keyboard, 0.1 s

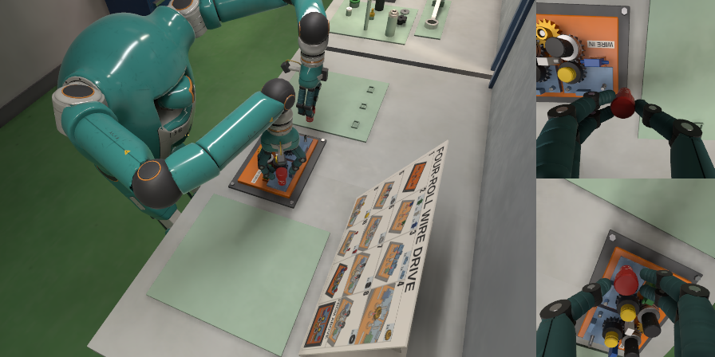R -7 711 633, 0 100 0, -100 0 -7, 35, tips 0 -27 145, 12 25 146, -12 25 147. L 79 672 833, -1 100 1, 43 -1 90, 21, tips 0 18 145, 12 -20 146, -12 -20 147. Base. Camera 786, -4 76 65, 100 6 0

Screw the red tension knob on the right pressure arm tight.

L> a4 f6 s9 q1 x15
